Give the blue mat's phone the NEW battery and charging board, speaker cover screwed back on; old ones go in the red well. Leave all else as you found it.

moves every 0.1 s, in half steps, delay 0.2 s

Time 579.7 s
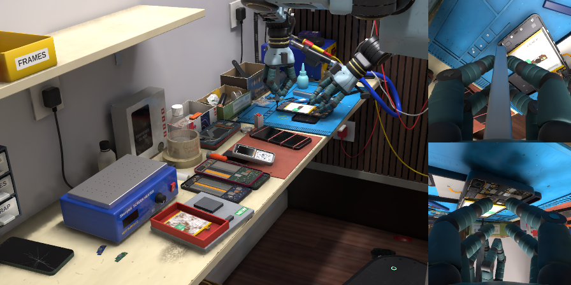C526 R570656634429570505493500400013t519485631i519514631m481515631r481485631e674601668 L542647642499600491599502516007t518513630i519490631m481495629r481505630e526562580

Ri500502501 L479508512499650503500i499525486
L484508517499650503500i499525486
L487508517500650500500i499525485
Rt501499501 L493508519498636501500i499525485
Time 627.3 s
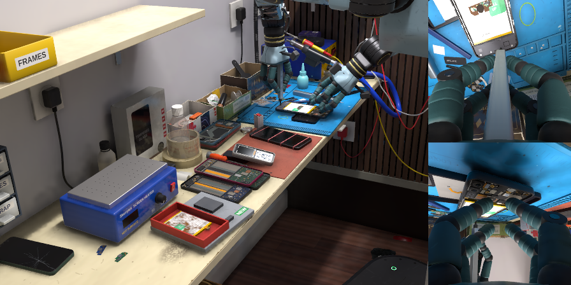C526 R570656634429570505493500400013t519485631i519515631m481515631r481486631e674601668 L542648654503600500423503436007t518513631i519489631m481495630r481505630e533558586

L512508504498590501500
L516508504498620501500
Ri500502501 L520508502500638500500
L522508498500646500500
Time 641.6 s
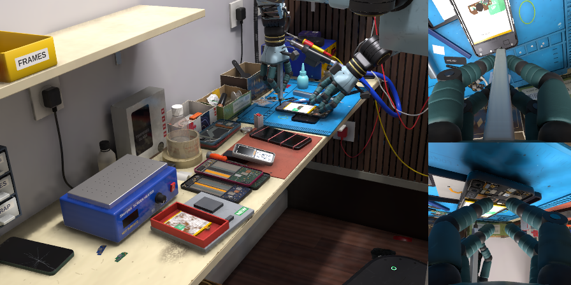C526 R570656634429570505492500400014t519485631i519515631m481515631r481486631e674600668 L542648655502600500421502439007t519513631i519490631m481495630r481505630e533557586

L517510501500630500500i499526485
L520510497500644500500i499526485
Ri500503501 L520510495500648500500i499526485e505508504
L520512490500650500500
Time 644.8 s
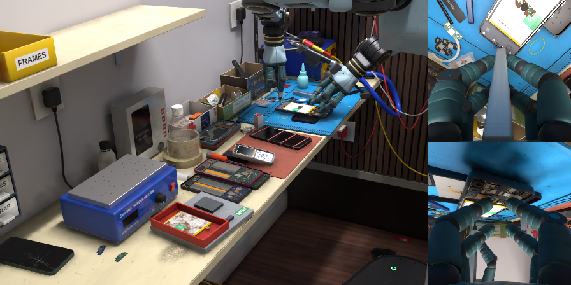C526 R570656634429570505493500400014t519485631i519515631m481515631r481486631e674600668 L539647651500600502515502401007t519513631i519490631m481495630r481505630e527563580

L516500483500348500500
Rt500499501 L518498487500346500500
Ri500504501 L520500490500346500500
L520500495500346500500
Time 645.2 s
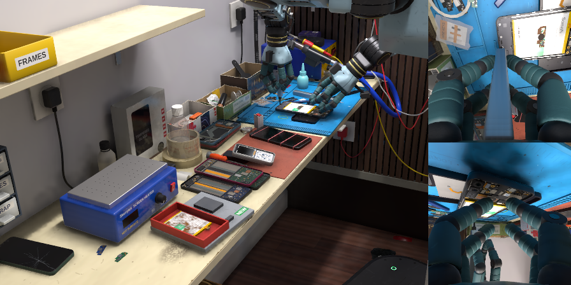C526 R570656634429570505493500400014t519485631i519515631m481515631r481486631e674601668 L541647647498600502583502444007t519513631i519490631m481495630r481505630e526560579

L521500499502346499500
L521500504502346499500e513492513
Rt501498500 L519500507502348499500
L517498513500348500500
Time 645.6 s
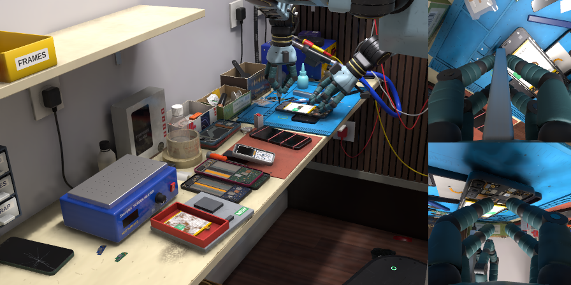C526 R570656634429570505492500400014t518486631i519516631m481515631r481486631e674601668 L544647646498600500596502528007t519513631i519490631m481495630r481505630e527559580

Rt501497500 L514498515500348500500
Ri500503502 L510498517500346500500
Rt501498501 L506500517500346500500
L503502520500346500500
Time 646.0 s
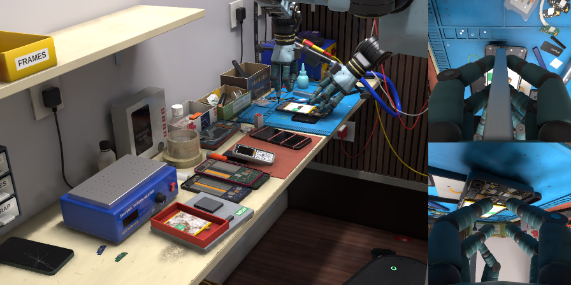C526 R570657634429570505493500400014t518485631i519515631m481515631r481486631e674601668 L547646648498600499540502592007t519513631i519490631m481495630r481505630e530558583

L496502521500348500500e519498516
Ri500504502 L494500520501348502500
L487498517501348502500
L484498512501346502500
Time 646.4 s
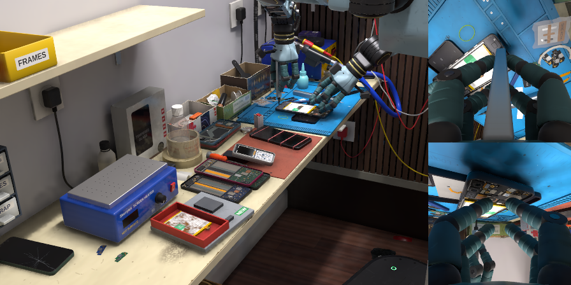C526 R570656634429570505493500400014t518485631i519515631m481515631r481486631e674601668 L548647652500600498454502589007t519513631i519490631m481495630r481505630e532559586

L479500508502346499500t499485493i501526485
L477500505502346499500i501526485
L477500500502348499500i501526485
L478500495500348500500i501526485
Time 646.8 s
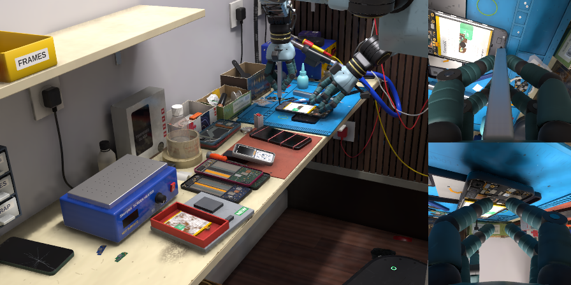C526 R570656634429570505493500400014t518485631i519515631m481515631r481486631e674601668 L546647655501600499402502521007t519513631i519490631m481495630r481505630e534558587

L484502493500374500500i501526485
L491504494500420500500i501526485
L496508498i501526485
L498516497502488499500i501526485
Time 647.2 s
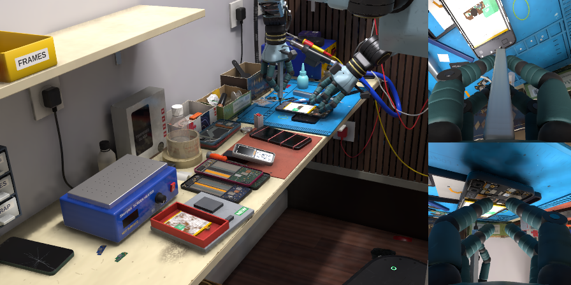C526 R570656634429570505493500400014t518485631i519515631m481515631r481486631e674601668 L542647655502600501417502444007t518513631i519490631m481495630r481505630e534556587

Rt502499501 L499516498i501526485
Li501526485
L499512498i501526485
Ri500504502 Li501526486
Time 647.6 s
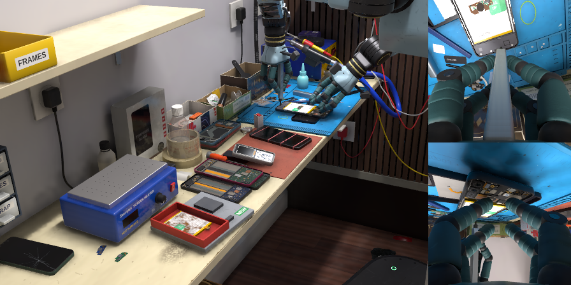C526 R570656634429570505493500400014t519485631i519515631m481515631r481486631e674601668 L542648654502600501423502436007t518513631i519490631m481495630r481505630e533556587

Li501526486
L501512497i501526486
L501512497501506502500i501526486
R501514502499502498500t501498500 L503512501501526502500i501526486
L505512504500552500500i501526486
L510510505500588500500i501526486
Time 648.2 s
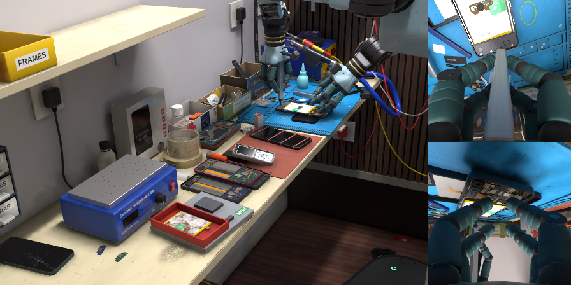C526 R570656634429570505493500400014t519485631i519515631m481515631r481486631e674601668 L542648654502600501423503437007t518513631i519490631m481495630r481505630e533556587

L516510504500618500500
L521510499501638502500
L521510496501646502500
L521510492501650502500
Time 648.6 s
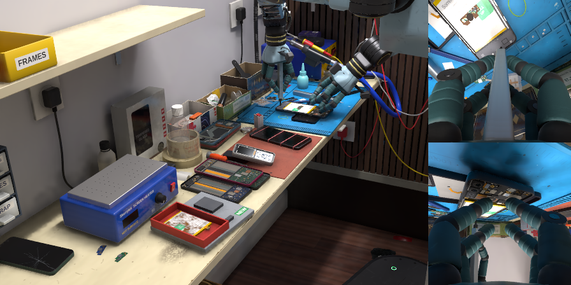C526 R570656634429570505492500400014t519485631i519515631m481515631r481486631e674601668 L543648655503600500404503472007t518513631i519490631m481495630r481505630e534558587

L519510489501650502500e499504498
L514510484500650500500e496504498
Ri500505501 L510510482500650500500e493498492
Rt501499500 L505510478500650500500e487504489
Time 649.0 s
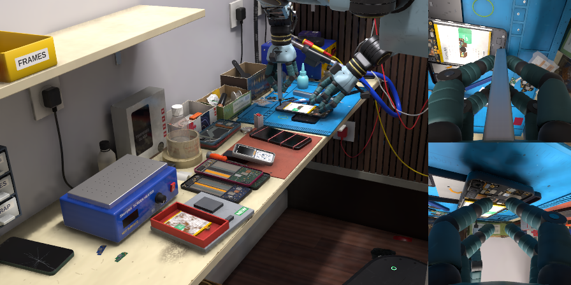C526 R570656634429570505492500400014t519485631i519515631m481515631r481486631e674601668 L547648654501600498415502552007t518513631i519490631m481495630r481505630e534560587

L503508477499650498500e486502488
R500512500t501499501 L500508477499650498500
L494508478499650498500
Ri500504502 L490508480500650500500
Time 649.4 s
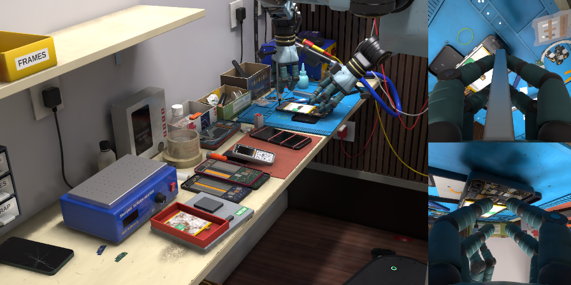C526 R570656634429570505492500400014t519485631i519515631m481515631r481486631e674601668 L548648651499600498483502598007t518513631i519490631m481495630r481505630e533559586

L487508482499650498500
L483508484499650498500
L479510489499650498500
L477510493499650498500
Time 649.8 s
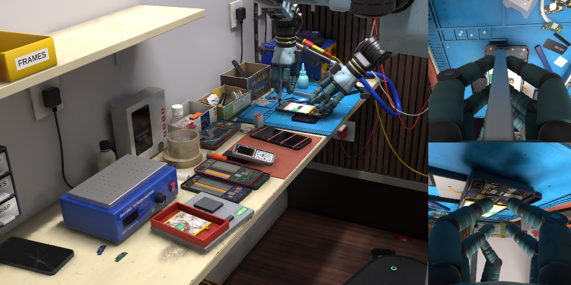C526 R570656634429570506492500400014t519485631i519515631m481515631r481486631e674601668 L547648647497600498562503578007t518513631i519490631m481495630r481505630e530559583

L476510498500650500500
L476510503500650500500e492506491
L478510506500650500500
L480508510498650501500
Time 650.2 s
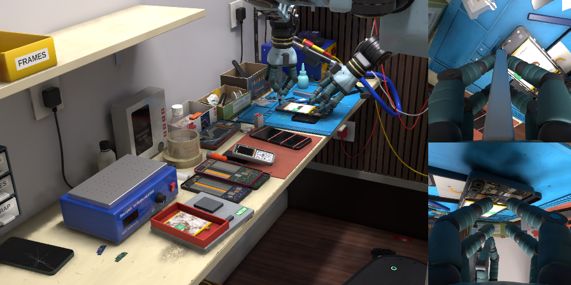C526 R570656634429570506492500400014t519485631i519515631m481515631r481486631e674601668 L543648646497600500600503505007t518513631i519490631m481495630r481505630e527560580

L482510513498650501500
L484510517498650501500
Ri500503502 L488510519498646501500
Rt501498501 L493510516498626501500
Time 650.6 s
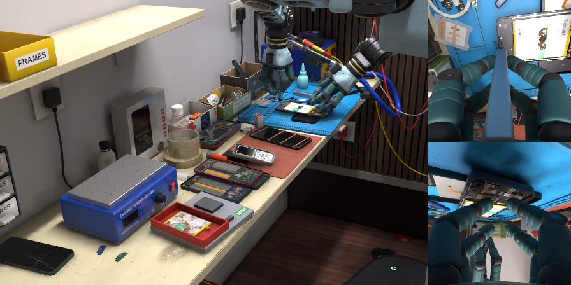C526 R570656634429570506492500400014t519485631i519515631m481515631r481486631e674601668 L540648648498600502570503429007t518513631i519490631m481495630r481505630e526561579

L497508514498598501500
L500502507499562503500
L500496500501528502500
Rt500498501 L500492493501488502500
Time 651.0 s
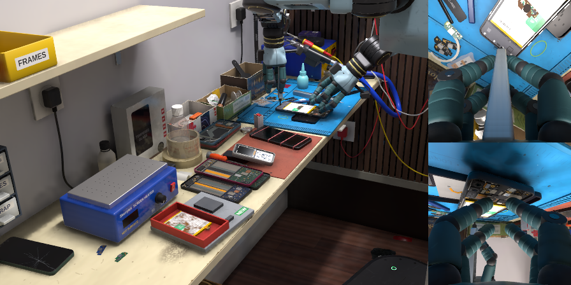C526 R570656634429570505492500400014t519485631i519515631m481515631r481486631e674601668 L539648652501600502504502400007t518513631i519490631m481495630r481505630e527564580

L500490488500452500500
L501490486500412500500e494480494
L506494482500380500500
Ri500504501 L510498482500358500500
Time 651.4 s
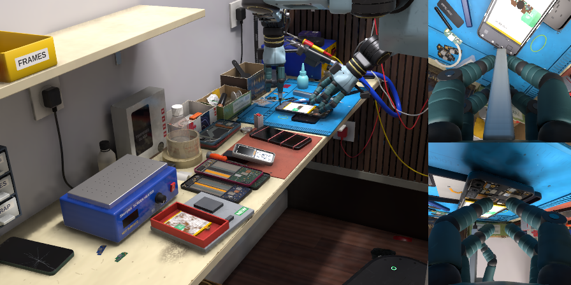C526 R570656634429570505492500400014t519485631i519515631m481515631r481486631e674601668 L539647651500600503502503400007t518513631i519490631m481495630r481505630e527563580

L516500483500350500500
L519500489500346500500
L524500493500346500500
L525500499500346500500e514490515
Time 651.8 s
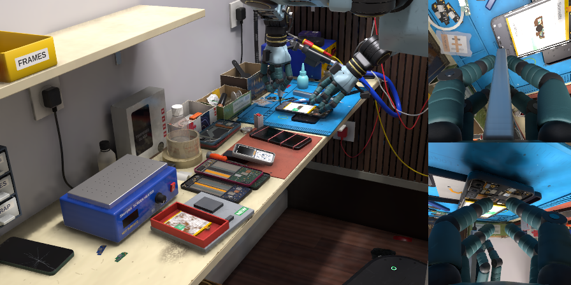C526 R570656634429570505492500400014t518485631i519515631m481515631r481486631e674600668 L540646648498600502569503427007t518513631i519490631m481495630r481505630e526560579

L524500502502348499500e516492518
L523500507502348499500e518490517
Rt501498500 L523498512502348499500
Ri500503501 L521500515500346500500
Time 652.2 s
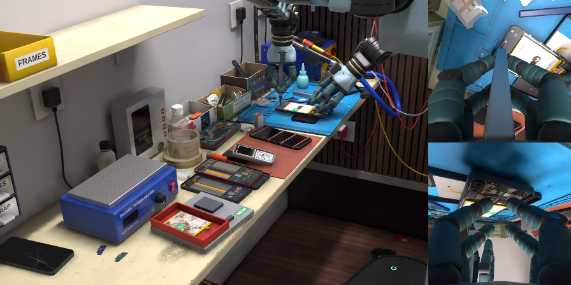C526 R570656634429570506492500400014t518485631i519515631m481515631r481486631e674601668 L544646647497600500600503507007t518513631i519490631m481495630r481505630e528559581

L520502518500346500500
L515500521500346500500
Rt501499501 L510500524500346500500
Ri500503502 L507500526500348500500
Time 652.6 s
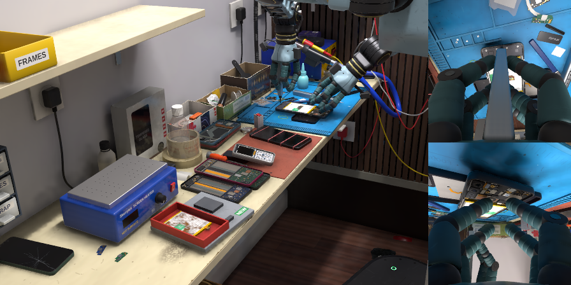C526 R570656634429570505492500400014t518485631i519515631m481515631r481486631e674601668 L548646649498600498559502581007t518513631i519490631m481495630r481505630e531558585

L502500527501348502500
L497500525503348501500
L491500524503346501500
L485500518502346499500e514496512
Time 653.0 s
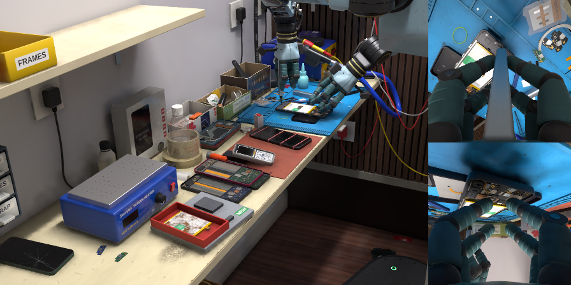C526 R570656634429570505492500400014t518485631i519515631m481515631r481486631e674601668 L550647654500600497475503597007t518513631i519490631m481495630r481505630e535560588

L482500513500346500500
L479500508500348500500
L476500503500348500500
Rt502499500 L476500498502348499500
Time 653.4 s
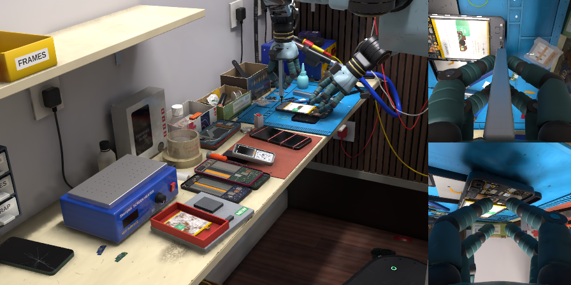C526 R570656634429570505492500400014t518485631i519515631m481515631r481486631e674600668 L549647658502600499409502542007t518513631i519490631m481495630r481505630e538559590

L479500492502354499500
L486502492500396500500
L494506494500442500500
L499512498
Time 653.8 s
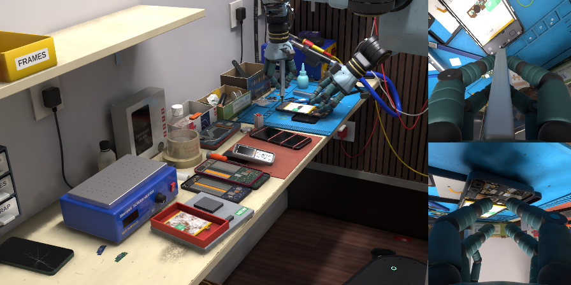C526 R570656634429570505492500400014t519485631i519515631m481515631r481486631e674600668 L545647659502600501409502458007t518513631i519490631m481495630r481505630e537557589

L500516500
Rt501499501 L499516498
L499514498
hold
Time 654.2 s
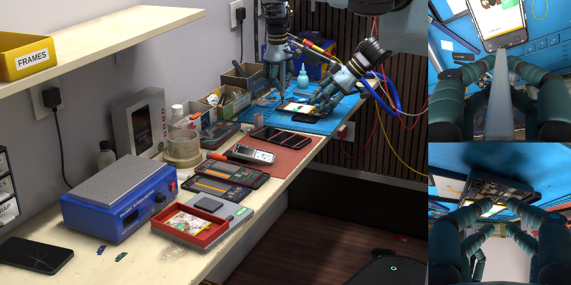C526 R570656634429570505492500400014t519485631i519515631m481515631r481486631e674600668 L544648658502600501423502436007t518513631i519490631m481495630r481505630e537557589

Li499526485
hold
hold
L504512502500524500500
L509512504500552500500
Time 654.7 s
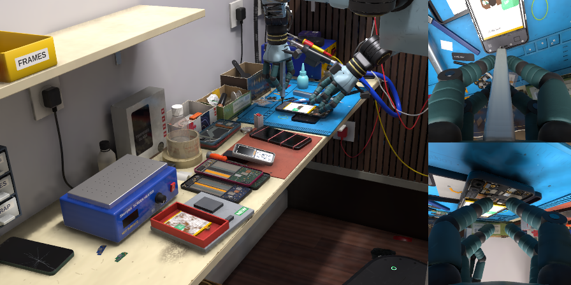C526 R570656634429570506492500400014t519485631i519515631m481515631r481486631e674600668 L544648658502600501423502436007t518513631i519490631m481495630r481505630e537558590

Rt500499501 L515512505501590502500
L518512503501620502500
L522512498501638502500
L523512495500648500500
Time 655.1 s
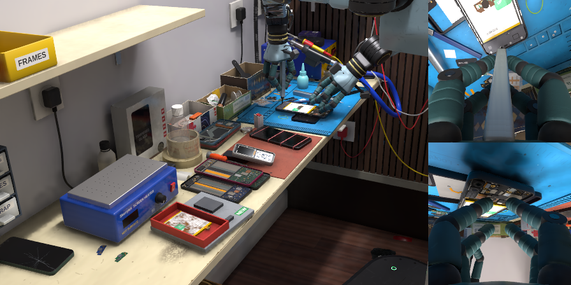C526 R570656634429570506492500400014t519485631i519515631m481515631r481486631e674600668 L545648659502600500410502456007t518513631i519490631m481495630r481505630e538559590

L523514491500650500500
Ri500502501 L519514486500650500500t501485494i499525485
Rt501499500 L515514482500650500500i499525485
L511512479499650498500i499525485
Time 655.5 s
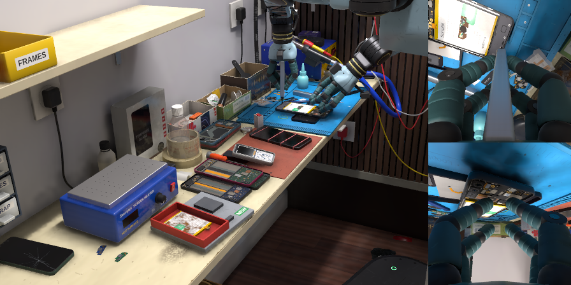C526 R570656634429570506492500400014t518485631i519515631m481515631r481486631e674600668 L549648658501600499406502533007t518513631i519490631m481495630r481505630e539561590

L506512475499650498500i499525485
L501512474499650498500i499525485
L496512474499650498500i499525485
L490512476499650498500i499525485
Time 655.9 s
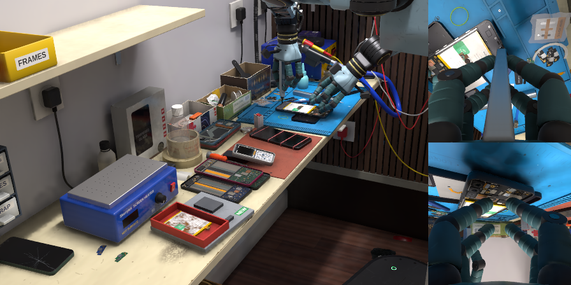C526 R570656634429570505492500400014t519485631i519515631m481515631r481486631e674600668 L551648655500600498462502593007t519513631i519490631m481495630r481505630e537561589

L485512476500650500500i499525485
L482512478500650500500i499525485
L481512484498648501500
L477512488498648501500
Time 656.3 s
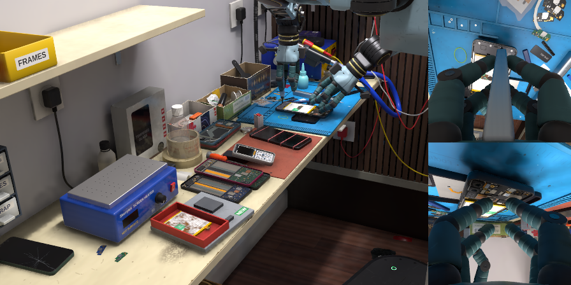C526 R570656634429570505492500400014t519485631i519515631m481515631r481486631e674600668 L550648652498600499545502589007t519513631i519490631m481495630r481505630e533561586

L474512492498650501500
L475512497498650501500
Ri500503500 L473512502498650501500
L476512507498650501500
